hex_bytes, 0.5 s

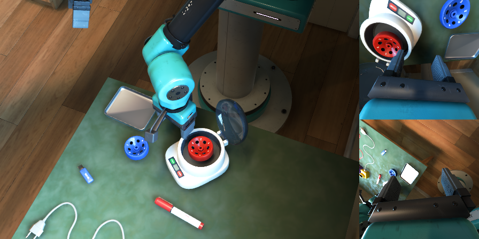R -298 865 807, -22 90 -37, -29 30 91, 94. L -53 984 548, 0 100 0, -76 0 66, 64. Camera 1101, -4 87 49, 100 4 0

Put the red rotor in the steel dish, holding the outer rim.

8008008008008008010007F44AE86980080080146D
